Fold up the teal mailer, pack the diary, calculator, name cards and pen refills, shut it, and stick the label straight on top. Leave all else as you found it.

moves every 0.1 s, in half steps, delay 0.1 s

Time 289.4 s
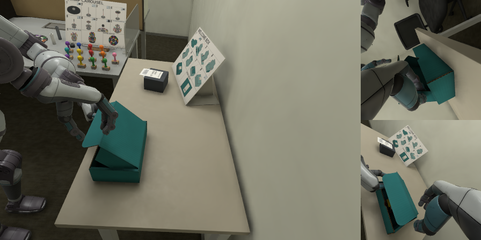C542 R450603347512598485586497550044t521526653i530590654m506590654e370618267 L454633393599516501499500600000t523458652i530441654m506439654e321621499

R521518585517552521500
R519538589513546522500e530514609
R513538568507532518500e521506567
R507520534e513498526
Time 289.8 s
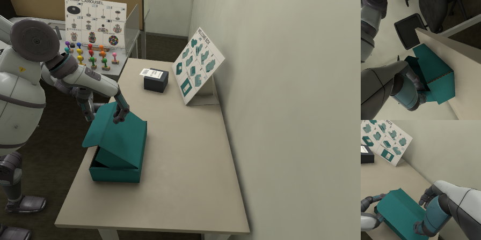C542 R453606364493600497599507515052t521522653i530594654m506594654e378622291 L454633393599516501499500600000t523458652i530441654m506439654e321621499

R502502506500504500500
hold
hold
hold
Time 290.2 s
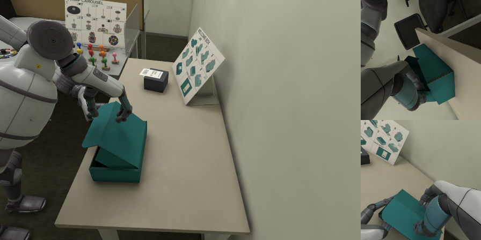C542 R453608368490599499599511509052t521522653i530594654m506594654e379622295 L454633393599516501499500600000t523458652i530441654m506439654e322621499

R500516500 Lt503488497i499510496m500502500
R498532500502500498500 Lt501500500i500501500m500501500
R496540498 Lt500501500i500499500m500499500
R496536500 L502502500t500499500i500501500m500501500
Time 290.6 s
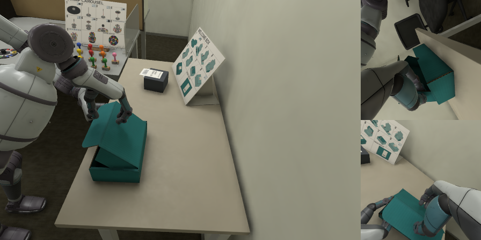C542 R453611368490599499599510509052t521522653i530594654m506594654e377623294 L454633393599516501499500600000t523459653i530440654m506439654e322621499

R498522500500500498500 Li500500499m500500499
Lt501498499i500499500m500500499
R500502500t501500500 Lt501502499i500495500m500495499
Lt500506499i500486501m500487501
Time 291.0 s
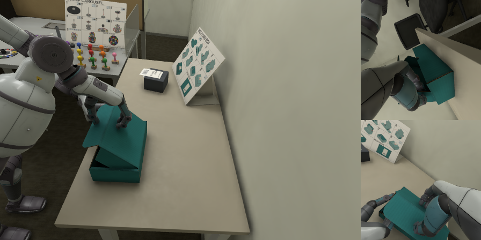C542 R453616368491600499599509509052t521521653i530594654m506594654e374626293 L454633393599517501499500600002t523461653i530439654m506438654e322621499

Lt499508500i500486500m500485500
R500500500 Lt499505501i500489501m500490501
Rt501501500 Lt499500501
Lt499497501
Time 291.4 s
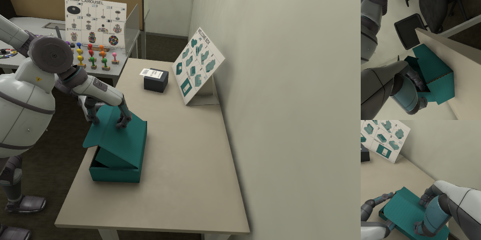C542 R453616368491600499599509509052t521521653i530594654m506594654e374626293 L454633393599517501499500600023t522467653i530425654m506424654e322621499

Lt499496500
Lt499500500i500497500m500497500
Lt500501500
L496500502t500501500
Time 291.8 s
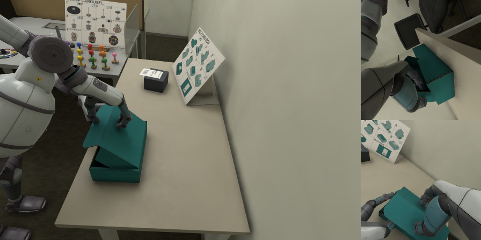C542 R453616368491600499599509509052t521522653i530594654m506594654e374626293 L454633393599517501499500600021t521465653i530423655m506423655e322621499

L470500505500500504500t500499500i500499500m500499500
L440500510500502508500i500499500m500499500
L423500515500502510500i500499500
Rt500501501 L427500525500500512500
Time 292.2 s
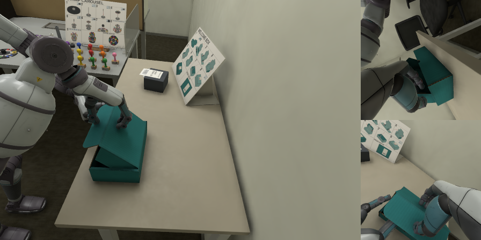C542 R453616368491600499599509509052t522522653i530594654m506594654e374626293 L449634394598520501499500600024t521465653i530421655m506420655e318619502

L450496550501500518500
L481488577499500526500t500501500i500499500m500499500
L515480579499500536500t500502500i500498500m500498500e555378588
Rt500500499 L536478563500498546500t500501500i500499500m500499500e583386567
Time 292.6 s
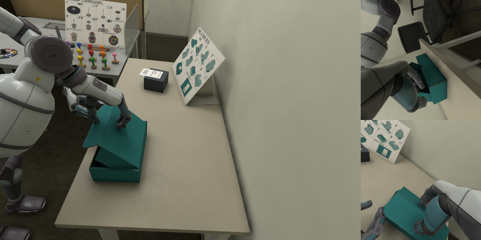C542 R453616368491600499599509509052t522522654i530594654m506594654e374626293 L437633403595532500500500600025t521465653i530420655m506419655e313607515

L548474544500498550500t500503500i500497500m500497500e592412539
Rt500499499 L553474532500496552500e585442515
L555474526500498552500t500501500i500499500m500499500e580476491
L563470524500498556500t500503500i500497500m500497500e585504469
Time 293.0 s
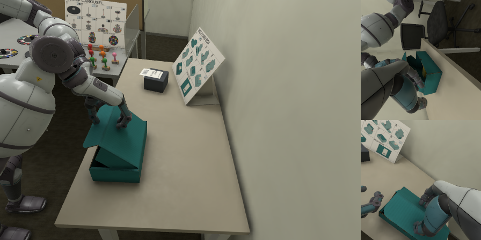C542 R453616368491600499599509509053t522522653i530594654m506594654e374626293 L444630414580561502498500600031t521468653i530417655m506416655e329589524

L571474519498498560500t500501500i500499500m500499500e602512454
L584478501498496558500t500504500i500496500m500496500
L593490482500496554500t500501500i500499500m500499500
L601500462500496550500t500504500i500496500m500496500
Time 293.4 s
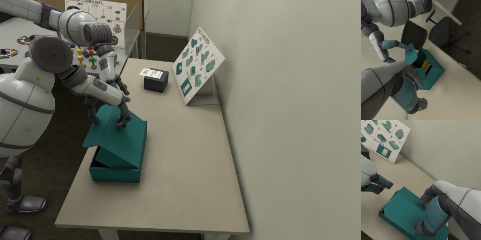C542 R453616368492600499599508509053t521521653i530594654m506594654e374626293 L457626418551586502496500600035t521470653i530415655m506414655e348590516

Rt500501500 L604506452498496546500t500501500i500499500m500499500
L600510444498496546500t500504500i500496500m500496500
Ri500499501 L592514440500496544500t500501500i500499500m500499500
Rt500501501 L569520427501496534500t500504500i500497500m500497500
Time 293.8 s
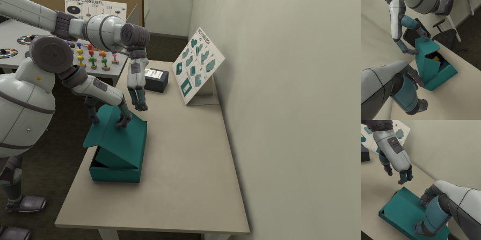C542 R453616368492600499599509509053t521521653i530594654m506594654e374626293 L476628410518598500494501600041t521472653i530411655m506411655e376592495

Rm500500501 L549528414501494522500
Ri501500500 L530536407501494516500
L522540407501494514500
Rm500499500 L513546415500496510500e529508429
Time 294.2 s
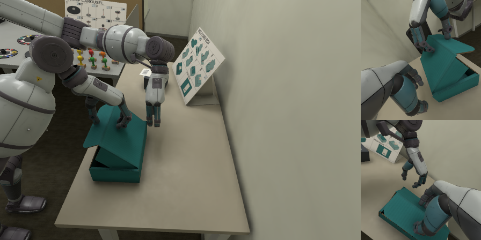C542 R453616368491600499599509509052t522522654i530594655m506595655e374626293 L487633393498600499491500600047t521476653i530409655m506408655e393591474

Rm500499499 L503550426e516512447
Rt500501499 L494552440
Ri499500499 L486552450
Rt499501499 L481536473
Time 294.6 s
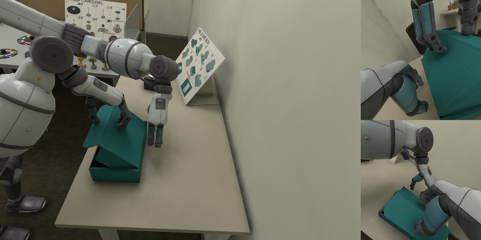C542 R453616368491600499599509509052t522522654i530594655m506594654e374626293 L488643378492600500489500599047t521476653i530408655m506408655e398594461

L478518489
Ri500499500 L484506501
hold
hold
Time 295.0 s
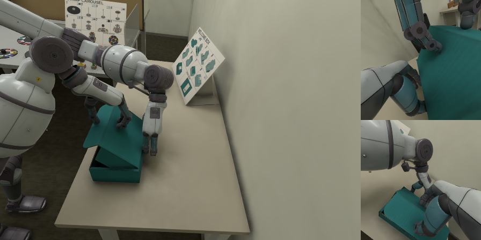C542 R453616368491600499599509509052t521522653i530594654m506594654e374626293 L484648374493600500489500599047t521476653i530408655m506408655e395597461

Rt500499500
hold
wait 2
L500500498
hold
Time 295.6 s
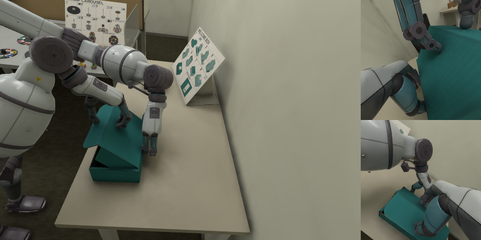C542 R453616368491600499599509509052t521522653i530594654m506594654e374626293 L484648374493600499489500599047t521476653i530408655m506408655e395597461

Ri500500501
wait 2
R498512500501500486500
R496524498503500472500
R494530498503500468500i500500499
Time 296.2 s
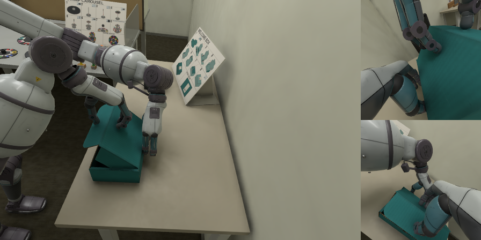C542 R453616368495600500599505509052t521521653i530594655m506594654e373626292 L484648374493600499489500599047t521476653i530408655m506408655e395597461

R498530498501500470500
R502532500501500474500t501501500
R504534500501500478500t501501501
R504534498503500480500
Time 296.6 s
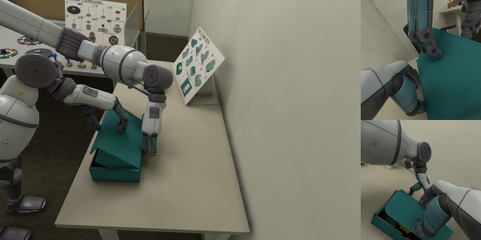C542 R453622368515599501598485509053t521521653i530594654m506594654e362631285 L484648374493600499489500599047t521476653i530408655m506408655e395597461

R500534498503500480500
R492534498501500476500e445514468
R486532501501500472500t500503500e437516466
R480532499503500470500t500504500e429518469
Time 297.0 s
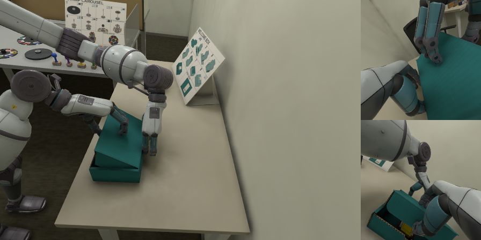C542 R453627368529596503595471508054t522520654i530594654m506594654e353635280 L484648374493600499489500599047t521476653i530408655m506408655e395597461

R478530501503500472500
R484520501501498482500m500499500
Rt500503499
R500502500500500498500i500497500m500497500
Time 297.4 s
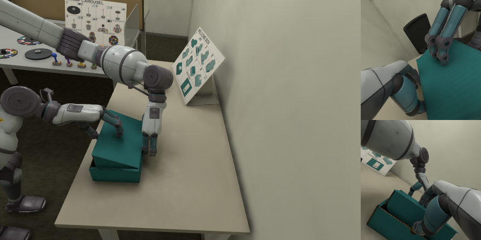C542 R450632368545589504589455508055t522521654i530596654m506596655e341638275 L484648374493600499489500599047t521476653i530408655m506408655e395597461

Rm500497500
Ri500499501m500499500
R500504500500500502500t500506500i500497500m500498500
R498508500499500516500t500507499m500498499
